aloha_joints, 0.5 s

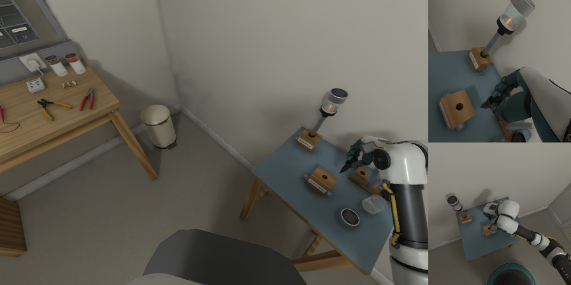R joints 16 35 116 31 -87 15, 493 -359 914, 2 0 -100, 100 0 2, 8, tips 16 36 124, 24 59 125, 6 59 125, -10 43 56, -22 42 51. Torso joints 318. Base. Camera 93 13 1411, 60 15 -79, 23 -97 -2
[0.279, 0.612, 2.031, 0.541, -1.517, 0.259, 0.08, 0.016, 0.036, 0.124, 0.024, 0.059, 0.125, 0.006, 0.059, 0.125, -0.010, 0.043, 0.056, -0.022, 0.042, 0.051, 0.318, 0.000, 0.000, 0.000]

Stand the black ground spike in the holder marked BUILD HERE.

[0.257, 0.438, 2.141, 0.384, -1.632, 0.233, 0.00, 0.017, 0.049, 0.120, 0.022, 0.051, 0.122, 0.006, 0.052, 0.123, -0.011, 0.043, 0.055, -0.022, 0.042, 0.051, 0.318, 0.000, 0.000, 0.000]
